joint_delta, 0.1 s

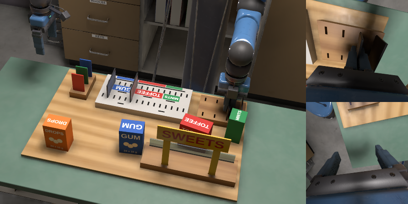R joints 15 22 91 0 -112 59, 541 -340 154, 0 0 -100, 96 28 0, 94. L joints 14 -4 106 0 -102 3, 399 294 57, 0 0 -100, -28 96 0, 9. Torso joints 830. Base. Camera 1453 538 1078, -64 -32 -70, -49 87 5

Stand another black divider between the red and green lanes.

L500500500500500500491 B500500500
